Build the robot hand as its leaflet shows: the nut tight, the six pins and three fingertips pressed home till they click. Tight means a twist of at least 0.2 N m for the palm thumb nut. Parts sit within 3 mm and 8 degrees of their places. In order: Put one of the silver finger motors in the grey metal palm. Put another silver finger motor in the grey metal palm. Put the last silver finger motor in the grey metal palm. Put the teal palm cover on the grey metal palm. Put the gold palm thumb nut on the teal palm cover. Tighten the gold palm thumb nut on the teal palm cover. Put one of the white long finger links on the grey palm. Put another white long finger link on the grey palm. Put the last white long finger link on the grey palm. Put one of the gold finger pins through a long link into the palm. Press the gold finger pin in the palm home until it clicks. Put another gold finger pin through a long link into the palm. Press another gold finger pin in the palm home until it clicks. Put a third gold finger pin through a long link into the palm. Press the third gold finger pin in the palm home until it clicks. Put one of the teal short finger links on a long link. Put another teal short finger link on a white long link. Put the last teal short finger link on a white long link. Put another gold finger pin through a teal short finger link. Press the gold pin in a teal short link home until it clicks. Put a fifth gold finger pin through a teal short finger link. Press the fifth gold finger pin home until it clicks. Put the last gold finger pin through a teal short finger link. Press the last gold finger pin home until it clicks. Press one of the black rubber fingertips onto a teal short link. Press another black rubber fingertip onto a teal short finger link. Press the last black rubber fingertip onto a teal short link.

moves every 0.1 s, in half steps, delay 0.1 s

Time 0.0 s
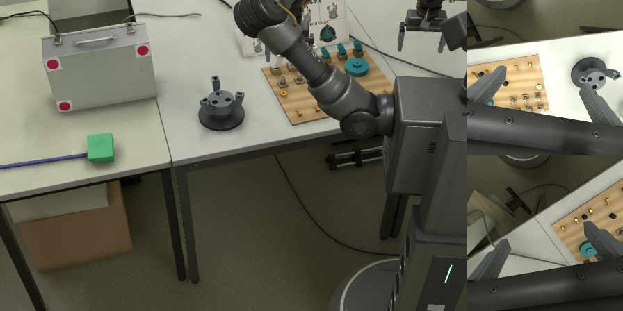C545 R634799653500600500401500510110e681708605 L533796640500600500401500510110e510714581

hold
R500496500 L500496500
R500486500e500488500 L500486500e500488500
R501474499e500472500 L500474500e500474500
R501460499e500460500 L501460499e500460500
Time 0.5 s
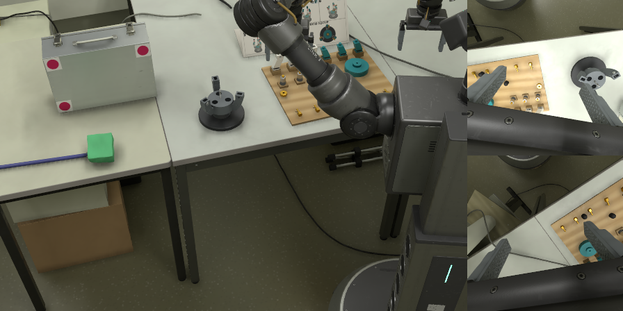C545 R634798653500600500401500510110e681708605 L533795640500600500401500510110e511713581

R501450499e501454499 L501450499e501454499
R500444500e501452496 L501444499e504450496
R500450500e500454497 L500450500e503452497
R500456500e500456500 L500456500e500456500
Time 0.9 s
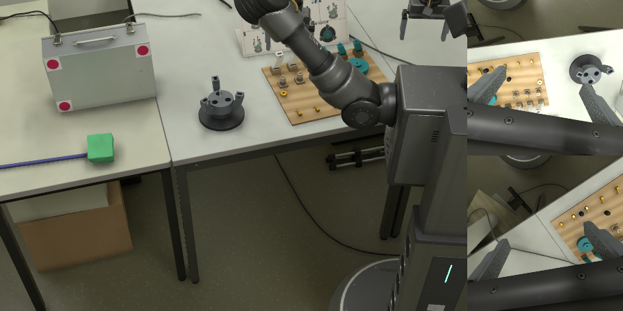C545 R634787653500600500401500510110e681699604 L533784640500600500401500510110e511704580

R500458500e500456500 L500458500e499458501
R500456500e500456500 L500456500e500456500
R500456500e500456500 L500456500e500456500
R500456500e500456500 L501454499e500454500
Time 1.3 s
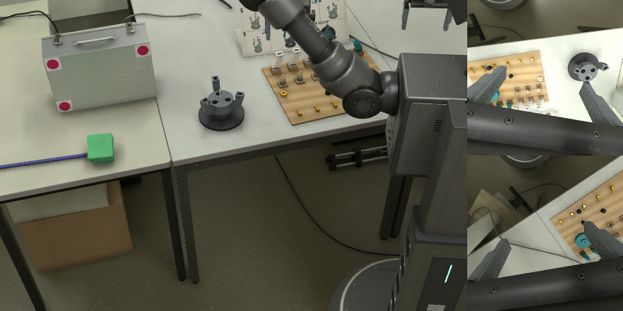C545 R634778653500600500401500510110e681689604 L533775640500600500401500510110e511695580

R501458501e500456500 L501456499e500456500
R501456501e500456500 L500456500e500456500
R500456500e501456501 L500456500e500456500
R501456499e501456501 L500456500e500456500
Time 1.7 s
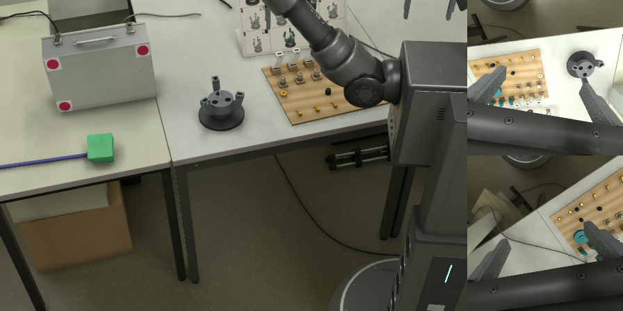C545 R634769653500600500401500510110e681680604 L533766640500600500401500510110e511686580

R501458499e500456500 L500458500e499456501
R500460500e499456501 L500460500e497458503
R500470500e500462506 L501470499e494464506
R500482500e500476506 L500482500e496478504
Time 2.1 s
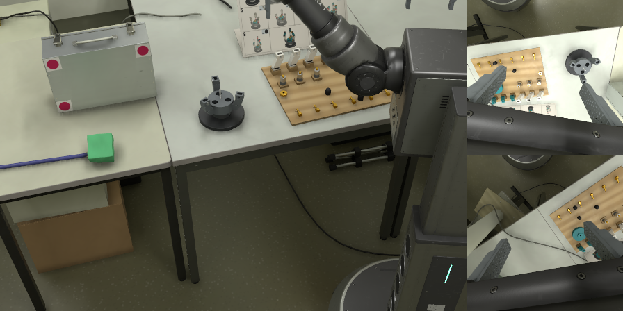C545 R634760653500600500401500510110e681671604 L533757640500600500401500510110e511677580

hold
hold
hold
L501498499
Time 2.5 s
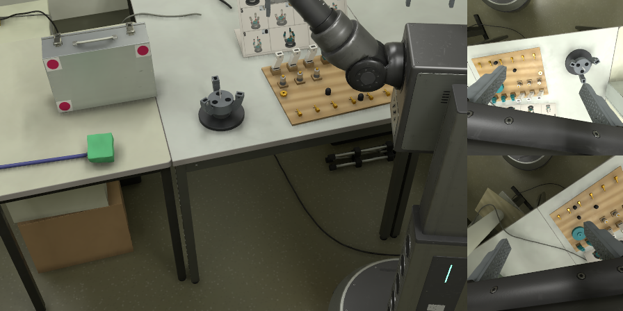C545 R634759653500600500401500510110e681668605 L533756640500600500401500510110e510674581

hold
hold
Re512508514
Re517514525
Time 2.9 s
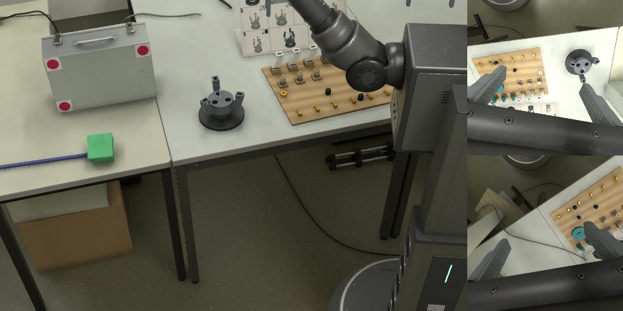C545 R634759653500600500401500510110e681668605 L533756639500600500401500510110e510674581

Re519518529
Re513516524
hold
hold
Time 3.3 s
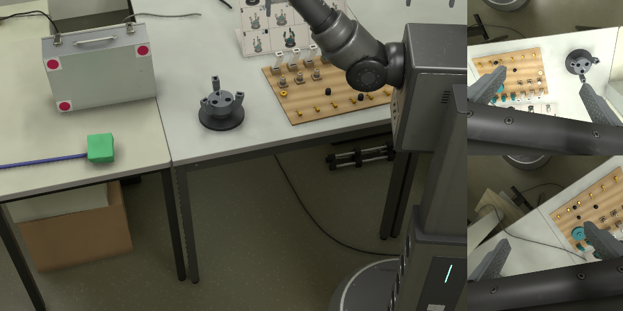C545 R634759653500600500401500510110e684671610 L533756640500600500401500510110e510674581

hold
B500500502
B500500507
B500500513
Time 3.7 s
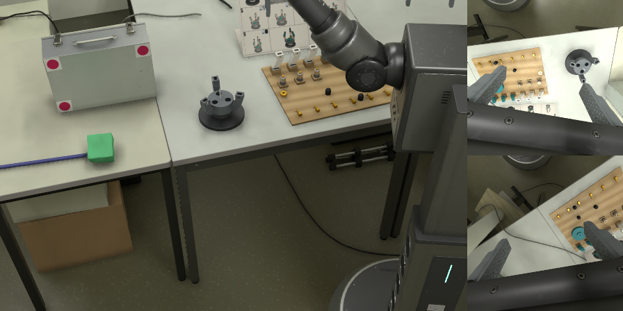C545 R633759653500600500400500510110e685672611 L533756639500600500400500510110e510674581

B500500520
B500500527
R497500497 B500500534
B500500539
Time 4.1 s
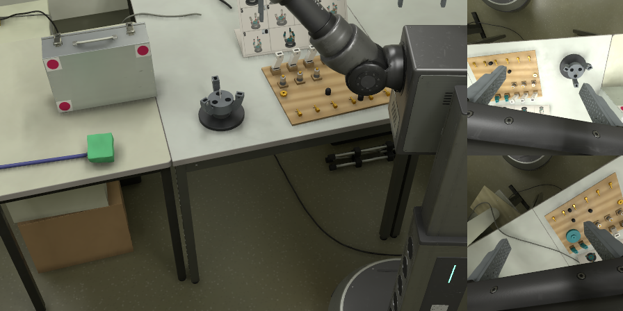C545 R626759652500600500400500504110e681672613 L527756633500600500400500504110e508674574

L499500499 B500500545
B500500551
B500500556
L500498497 B500500560
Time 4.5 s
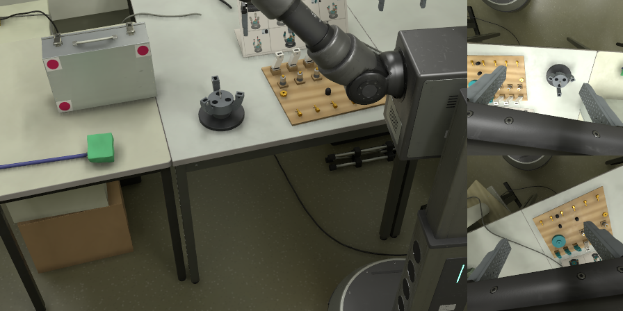C545 R611759650500600500400500490110e671672618 L515756617500600500400500490110e505674558

B500500565
L500500497 B500500569
B500500575
R499498499 B500500578
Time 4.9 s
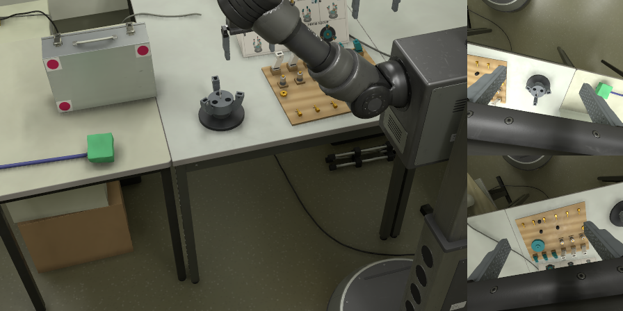C545 R591759643500600500404500472110e656672623 L502756592500600500404500472110e503674533

B500500581
B500500583
L501498499 B500500586
B500500587
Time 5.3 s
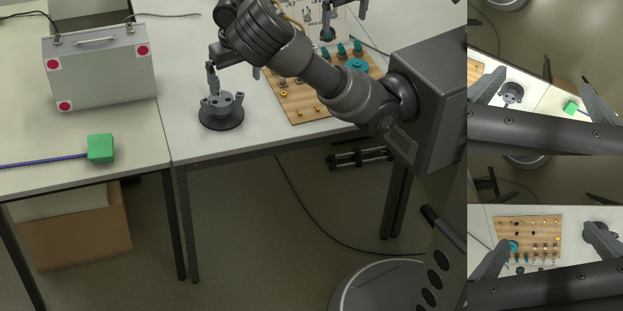C545 R567759629500600500413500450110e636672625 L493756559500600500413500450110e508674502

B500500589
B500500589
B500500591
B500500591
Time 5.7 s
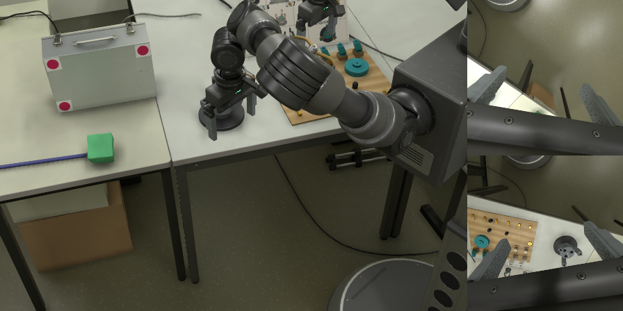C545 R547759609500600500429500430110e614672622 L493756522500600500429500430110e522674471

B500500590
B500500589
B500500587
R501500501 B500500586
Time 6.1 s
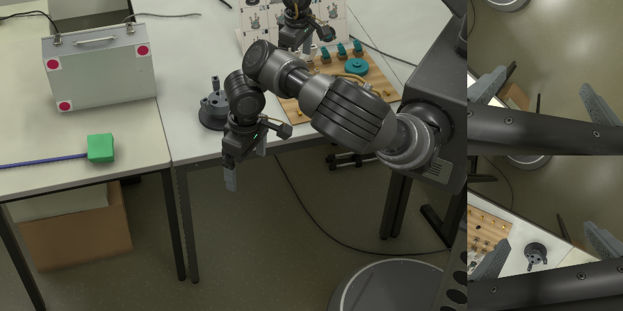C545 R532759583500600500449500414110e594672613 L502756486500600500449500414110e543674444

B500500582
B500500579
B500500575
B500500571
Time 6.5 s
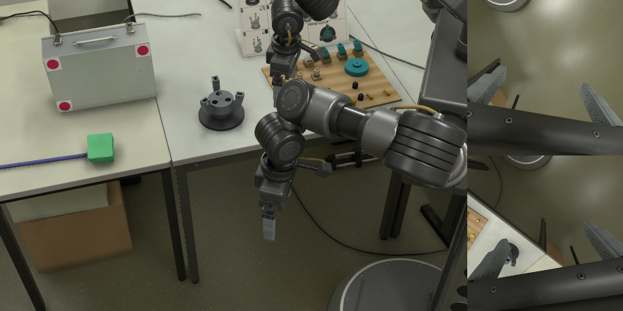C545 R525759560500600500468500405110e578672601 L516756459500600500468500405110e568674424

B500500568
B500500564
B500500559
L499500501 B500500553
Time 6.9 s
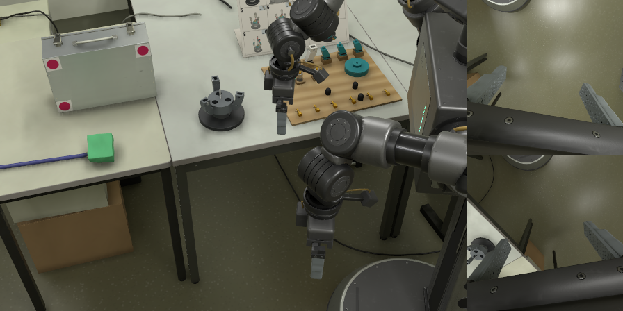C545 R523759536500600500489500401110e567672588 L536756435500600500489500401110e592674413

R500500503 B500500548
B500500541
B500500536
R500500503 B500500530
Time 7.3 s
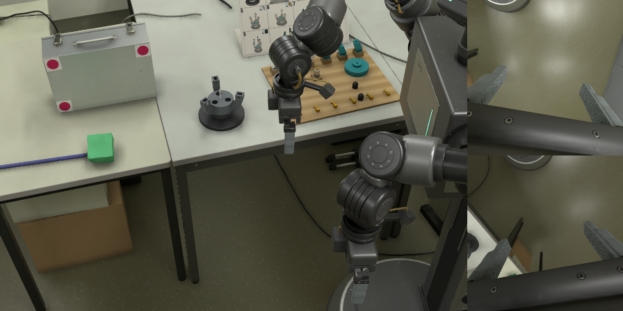C545 R524759521500600500502500400110e560672578 L550756422500600500502500400110e610674408

R500500503 B500500524
L499500501 B500500517
R499500504 L497500503 B500500510
B501500503
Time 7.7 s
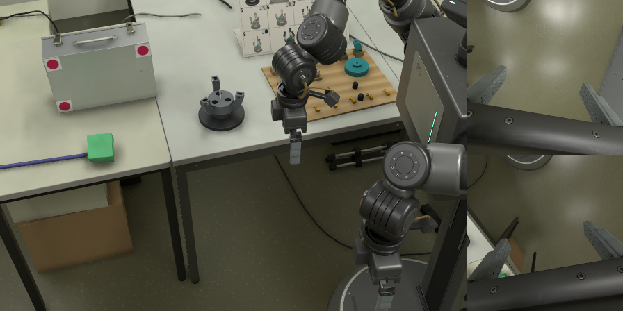C545 R526759514500600500509500400110e558672572 L558756417500600500509500400110e619674406

L499498504 B506500492
B516500478
L494500503 B527499462
B537498448
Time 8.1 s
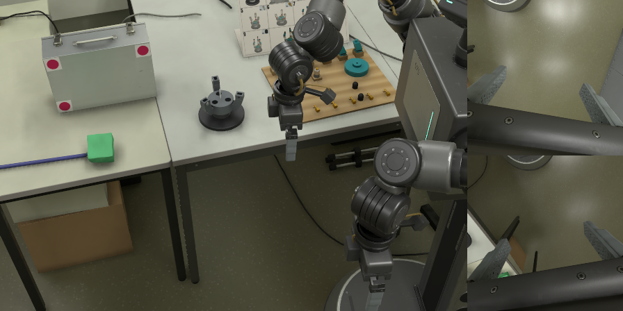C545 R522759517499600500506500400110e556672573 L551756420499600500505500400110e614674406

B545497437
R490504507 L489500506 B551497430
B555496425
L501498504 B556496424
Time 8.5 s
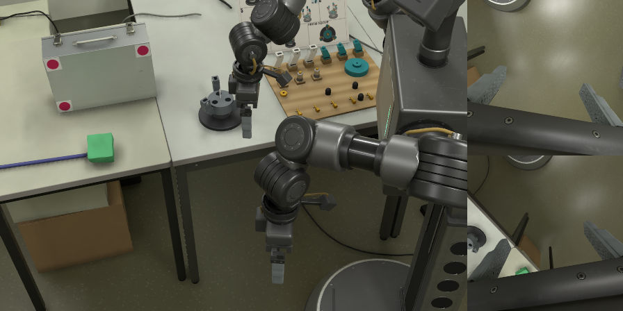C545 R503759536500600500490500401110e545672587 L515756435500600500490500401110e574674412

B554496426
B550497432
B545497439
B537498451
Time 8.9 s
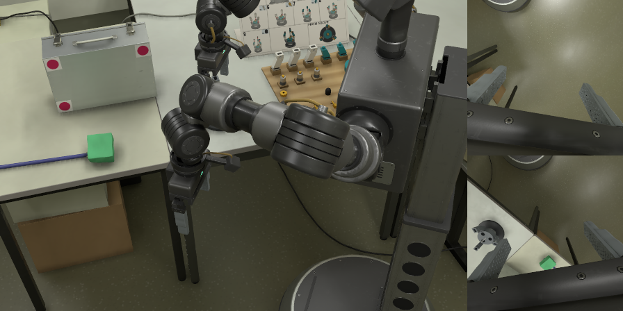C545 R481760569500600500467500406110e535672606 L469756467501600500467500406110e526674429

R507496496 B527499463
B516499479
L510498493
R508496491 L510498490
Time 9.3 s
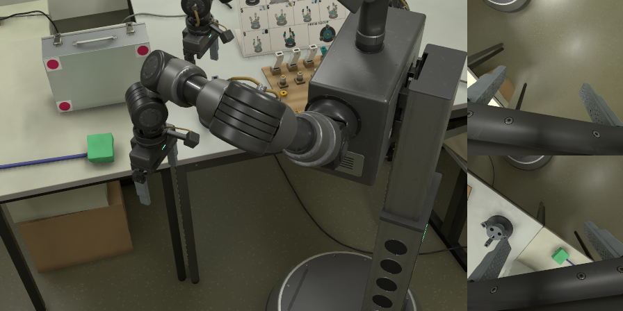C545 R474760583500600500458500409110e531672616 L453756484501600500458500409110e503674442

hold
hold
hold
hold
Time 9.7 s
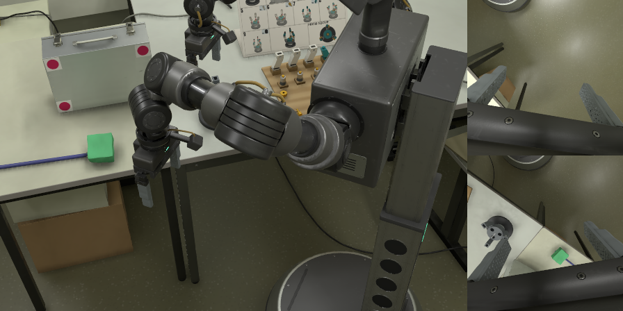C545 R475759581500600500458500409110e531672616 L455756482500600500458500409110e503674442

hold
R501498499
hold
hold
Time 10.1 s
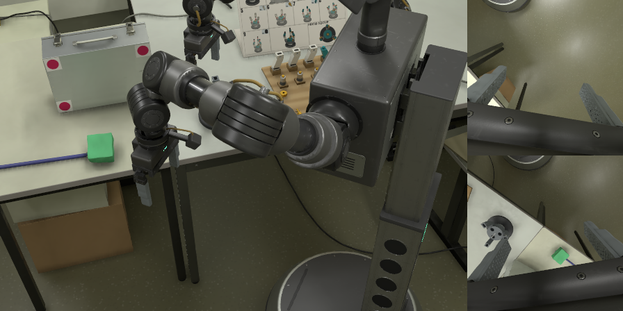C545 R475759582500600500458500409110e531672616 L455756482500600500458500409110e503674442

R504508513500504500500
R510518527500510500500
R521532545500518500500
R529544562500524500460
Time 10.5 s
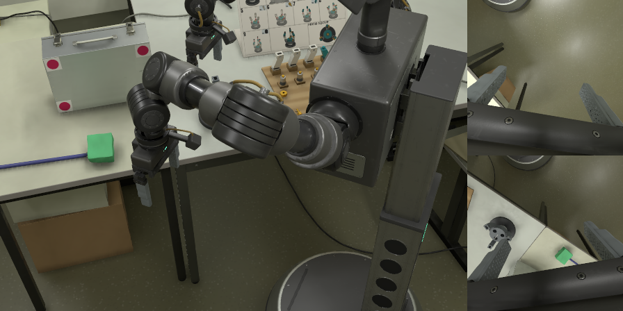C545 R476762585500600500454500411110e531672619 L454756482500600500458500409110e503674442

R540558580500530500460
R544566593500536500460
R546570597500538500460
R547570598500538500460
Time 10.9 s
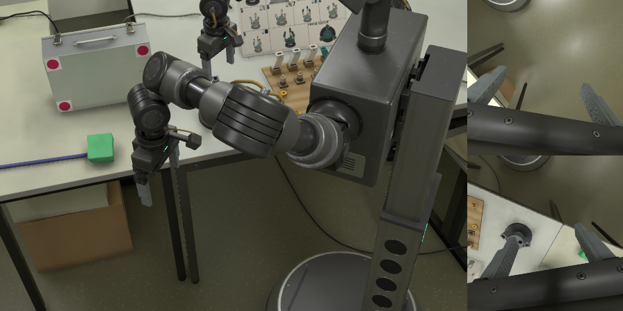C545 R484774601500600500435500424077e531675635 L455756482500600500458500409110e503674442

R546570597500538500472
R547568595500538500500
R547568595500538500500e514552597
R547570595500538500500e516574610
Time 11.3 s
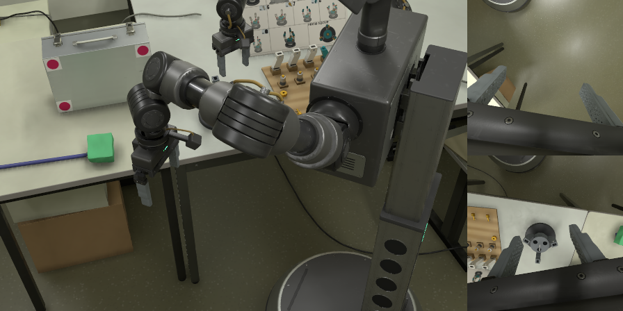C545 R494788621500600500417499444063e533682654 L455756482500600500458500409110e503674442

R547572598501538499500e523584611
R546572600501538499500e533586604
R546570597500538500500e543582594
R547570595501538501500e553584592
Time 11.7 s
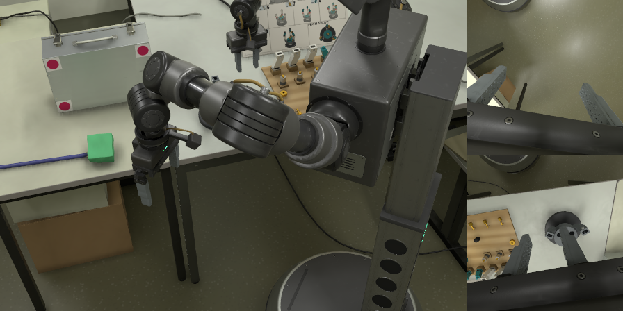C545 R503803641500600499405500469043e539698676 L454756482500600500458500409110e503674442

R547568593501538501500e560592585
R547570595501538499500e566590578
R546570597500538500500e572580564
R546570597500538500500e577576555
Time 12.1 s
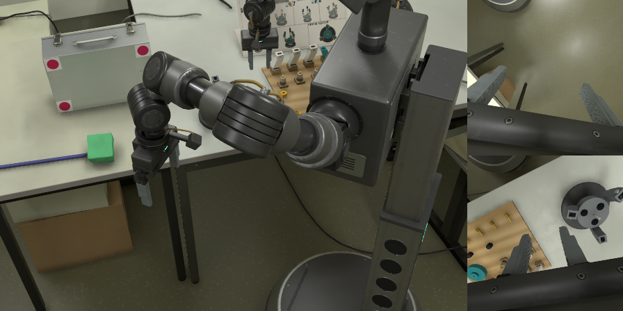C545 R512815658500600500400500492043e551716694 L455756482500600500458500409110e503674442

R547570595501538501500e581572548
R546568594501538501500e583574541
R547570595501538499500
R547570595501538499500
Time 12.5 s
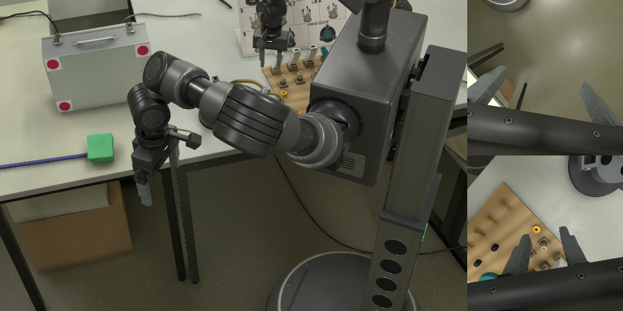C545 R523832680500600500403500523043e568731704 L455756482500600500458500409110e503674442

R543572591501536501500
R538570581501532501500
R532566564500526500500e534544505
R521556545500518500500e523544502
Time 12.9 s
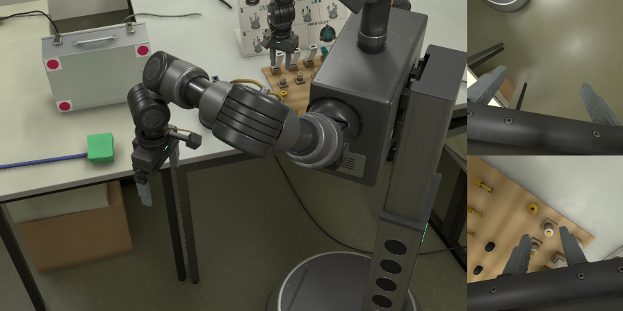C545 R531845696500600500410500544043e580741708 L455756482500600500458500409110e503674442

R512542525501510501500e513532501
R502526510e499514499
R500512503
hold
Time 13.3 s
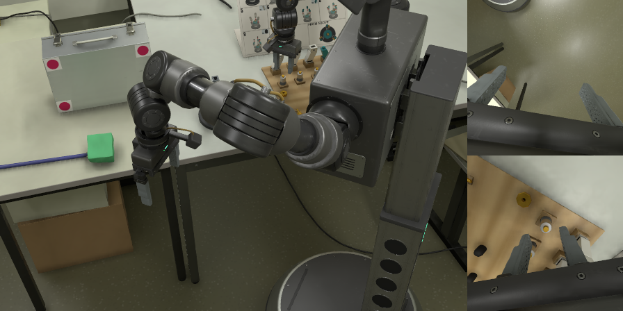C545 R534854703500600500414500551043e582748708 L455756482500600500458500409110e503674442

R501502499
hold
R500502500
R500510500500502500500
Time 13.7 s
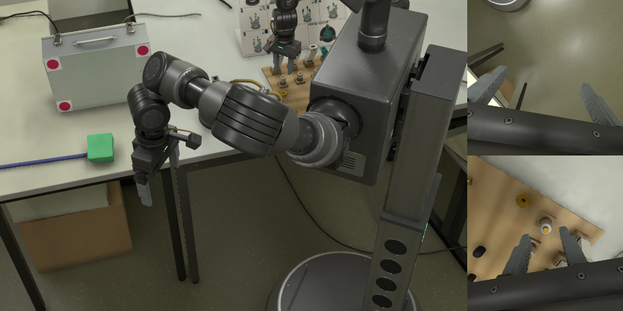C545 R534855703500600500414500551043e582748708 L455756482500600500458500409110e502674441

R500520500
R500532500
R499538501
R501534501
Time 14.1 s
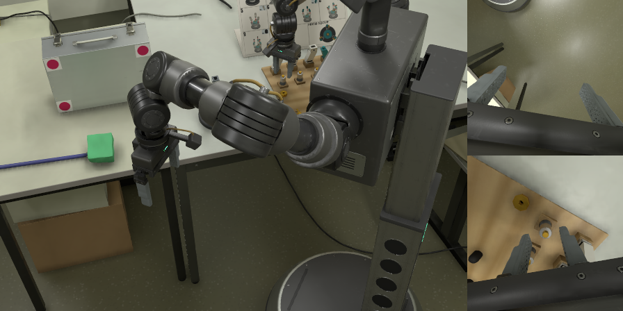C545 R534860703500600500415500552043e581750708 L455756482500600500458500409110e502674442

R500522500
R500510500
hold
R500500500
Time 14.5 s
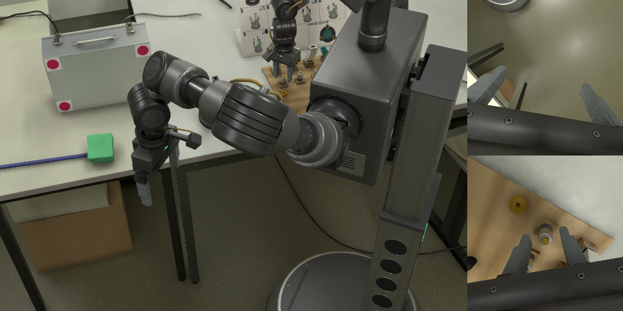C545 R534864703500600500415500552043e579753707 L455756482500600500458500409110e502674441

R500500500499500499460
R500500500499500499460
R500500500500500500460
R500500500501500501463
hold
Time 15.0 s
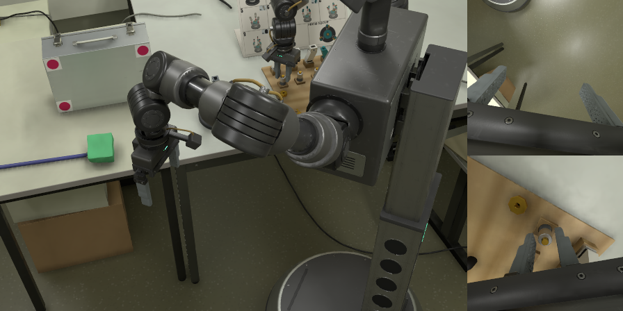C545 R533864703500600500414500552023e579753707 L455756482500600500458500409110e502674441

hold
hold
hold
R500490500
R500478500
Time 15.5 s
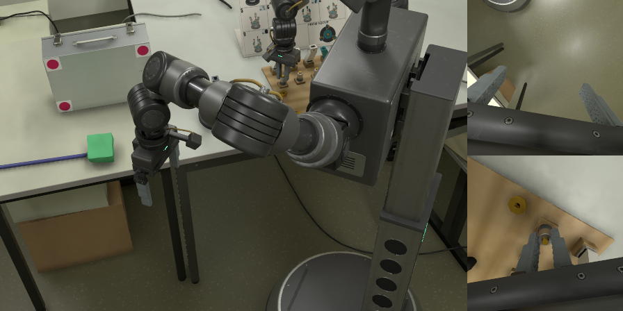C545 R534864703500600500414500552019e579753707 L455756482500600500458500409110e502674441

R497460497
R490446493499502499500
R474438481499504499500
R456436468500506500500
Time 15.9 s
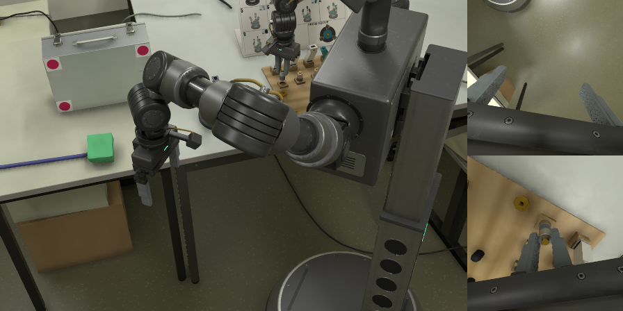C545 R532855702500600500415500553019e581750708 L455756482500600500458500409110e502674441

R434444453500508500500
R418452443500510500500
R411460437500512500500e410480478
R405460434500512500500
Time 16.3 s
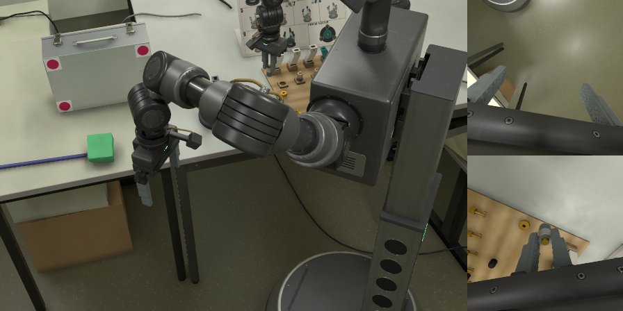C545 R518844692500600500418500558019e572745706 L455756482500600500458500409110e502674442

R405460431500512500500
R407460432500512500500
R407462432500512500500
R407464435500512500500
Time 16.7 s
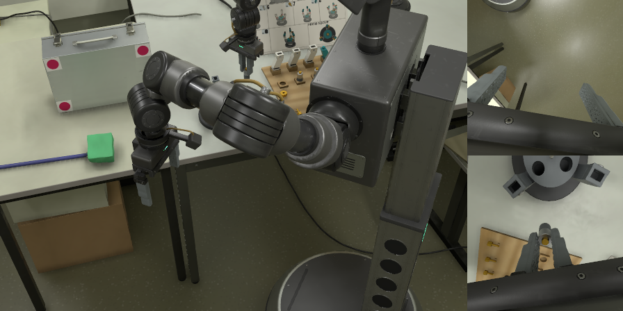C545 R499836679500600500424500565019e552741699 L455756482500600500458500409110e503674442

R410474435501510501500
R415486438501510501500
R430508449500508500500
R446528461500506500500
